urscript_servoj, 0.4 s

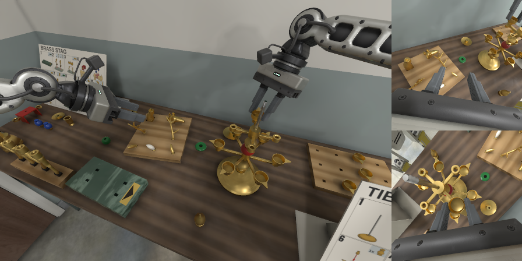R joints 97 29 -96 71 -61 90 -91, 495 -116 246, -25 28 -93, 74 67 0, 33. L joints 67 80 -72 118 -81 40 -19, 458 230 238, 49 -59 -64, -77 -64 0, 50. Torso joints 453. Base. Head 8 45. Camera 120 11 529, 70 10 -71, 14 -99 0
servoj([1.7002, 0.5081, -1.6835, 1.2393, -1.0646, 1.5629, -1.5852]) # right
rq_move(178) # right
servoj([1.1710, 1.4002, -1.2564, 2.0682, -1.4077, 0.6904, -0.3399]) # left
rq_move(140) # left
set_torso([0.453])
set_base([0.000, 0.000, 0.0000])
set_head([0.1395, 0.7868])

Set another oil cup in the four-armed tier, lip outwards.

servoj([1.7061, 0.5093, -1.6805, 1.2346, -1.0615, 1.5716, -1.5877]) # right
rq_move(124) # right
set_base([0.000, 0.000, -0.0002])
